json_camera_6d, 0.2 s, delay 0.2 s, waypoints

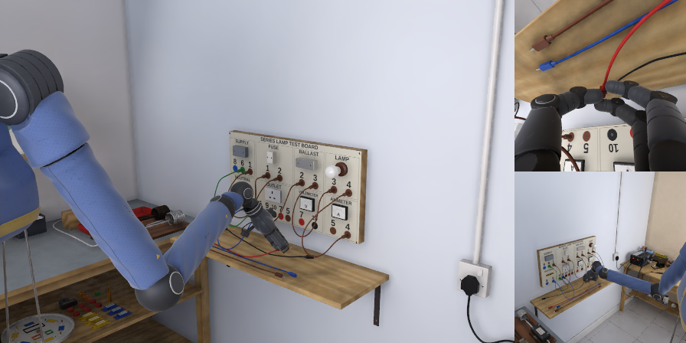R 91 265 1846, 54 74 41, -31 -28 91, 0, tips 0 -8 158, 15 17 162, -15 1 157. Base. Camera 1577, -1 -97 -24
{"arm": {"position": [0.091, 0.265, 1.846], "rotation": [-0.786, 0.614, -0.076, -0.307, -0.281, 0.909], "gripper": 0.000, "thumb": [0.000, -0.008, 0.158], "index": [0.015, 0.017, 0.162], "middle": [-0.015, 0.001, 0.157]}, "base": [0.000, 0.000, 0.000]}

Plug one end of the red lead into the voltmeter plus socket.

{"arm": {"position": [0.098, 0.256, 1.866], "rotation": [-0.740, 0.643, -0.197, -0.444, -0.247, 0.861], "gripper": 0.000, "thumb": [0.000, 0.009, 0.146], "index": [0.015, -0.003, 0.151], "middle": [-0.015, -0.009, 0.151]}, "base": [0.000, 0.000, 0.000]}
